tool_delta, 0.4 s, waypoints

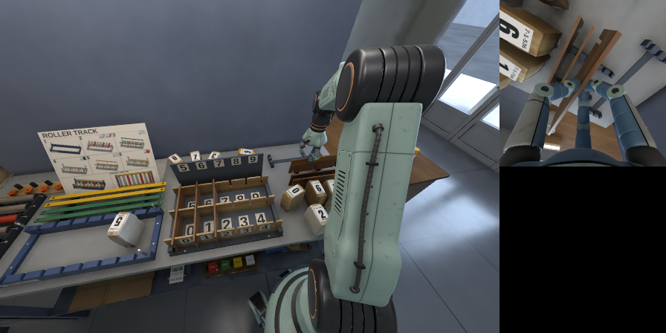R 265 525 533, 1 100 -7, -20 7 98, 1, tips 0 -12 145, 6 4 145, -4 4 146. Base. Head -30 47. Camera 1528, 0 74 68, 100 0 0

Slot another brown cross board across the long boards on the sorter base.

R573462388498499456524t500524485i473484476m526483474 B500500500 E500500
